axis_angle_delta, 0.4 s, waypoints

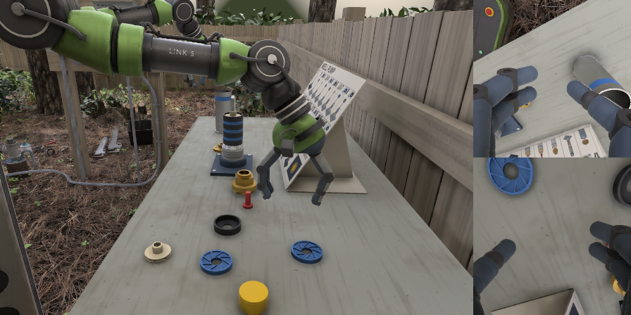R 382 -395 77, -2 2 -100, -60 80 3, 73, tips 0 -46 145, 12 45 146, -12 45 147. L 521 221 192, 0 0 -100, 94 34 0, 29, tips 0 24 145, 12 -23 147, -12 -23 146. Base. Camera -17 -781 365, 53 76 -37, 82 -57 1

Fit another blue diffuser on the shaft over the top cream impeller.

right position: -3.0 -7.5 -3.2; rotation: -0.30 -0.34 -0.89 3.5; gripper: 7.3; thumb: 0.0 0.0 0.0; index: 0.0 0.0 0.0; middle: 0.0 0.0 0.0
left position: 0.0 0.0 0.0; gripper: 2.9; thumb: 0.0 0.1 0.0; index: 0.0 -0.1 0.0; middle: 0.0 -0.1 0.0
base: 0.0 0.0 0.0
